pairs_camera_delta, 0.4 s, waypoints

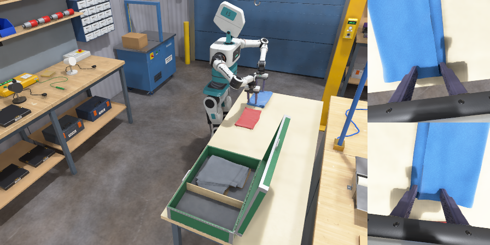R 630 -190 2497, 17 75 63, 88 17 -44, 56. L 746 -320 2677, 4 90 43, -88 -18 44, 56. Base. Camera 1319, -4 -82 -57

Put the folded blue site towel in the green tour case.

R: position x=+1 y=+4 z=+4 | L: position x=+0 y=+3 z=+1 | base forward=+0 left=+0 turn_left=+0.0
